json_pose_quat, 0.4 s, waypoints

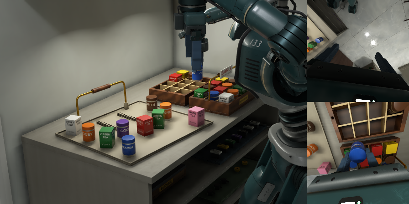R 195 -589 155, -1 1 -100, -58 -81 0, 44. L 334 269 436, 0 0 -100, 0 100 0, 110. Base. Camera 505 1489 776, -5 -94 -35, -100 7 -3
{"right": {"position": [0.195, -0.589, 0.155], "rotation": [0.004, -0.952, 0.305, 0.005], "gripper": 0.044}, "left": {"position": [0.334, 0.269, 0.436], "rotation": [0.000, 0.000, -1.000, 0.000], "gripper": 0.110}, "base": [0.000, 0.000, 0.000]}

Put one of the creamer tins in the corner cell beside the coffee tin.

{"right": {"position": [0.140, -0.732, 0.142], "rotation": [-0.002, -0.943, 0.332, 0.004], "gripper": 0.034}, "left": {"position": [0.334, 0.269, 0.437]}}
